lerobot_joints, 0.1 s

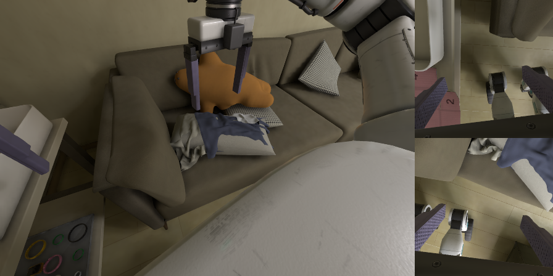R joints 118 55 -89 106 -68 108 -125, 400 -265 171, 0 0 -100, 0 -100 0, 128. L joints 117 43 -88 105 -65 104 -115, 401 184 171, 0 0 -100, 0 -100 0, 128. Torso joints 195. Base. Head -35 48. Camera 135 -45 382, 55 -38 -74, -57 -82 0
{"right_j1.pos": 117.6, "right_j2.pos": 55.3, "right_j3.pos": -88.8, "right_j4.pos": 106.0, "right_j5.pos": -67.5, "right_j6.pos": 108.0, "right_j7.pos": -125.5, "right_grip.pos": 100, "left_j1.pos": 116.9, "left_j2.pos": 43.2, "left_j3.pos": -88.0, "left_j4.pos": 104.9, "left_j5.pos": -65.2, "left_j6.pos": 104.2, "left_j7.pos": -114.8, "left_grip.pos": 100, "t1.pos": 194.9, "forward.pos": 0.0, "left.pos": 0.0, "turn_left.pos": 0.0, "pan.pos": -34.9, "tilt.pos": 48.1}

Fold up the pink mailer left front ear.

{"right_j1.pos": 117.6, "right_j2.pos": 55.4, "right_j3.pos": -88.8, "right_j4.pos": 106.1, "right_j5.pos": -67.6, "right_j6.pos": 108.0, "right_j7.pos": -125.4, "right_grip.pos": 100, "left_j1.pos": 116.9, "left_j2.pos": 43.2, "left_j3.pos": -88.0, "left_j4.pos": 104.9, "left_j5.pos": -65.2, "left_j6.pos": 104.3, "left_j7.pos": -114.9, "left_grip.pos": 100, "t1.pos": 194.9, "forward.pos": 0.0, "left.pos": 0.0, "turn_left.pos": 6.7, "pan.pos": -34.9, "tilt.pos": 48.1}
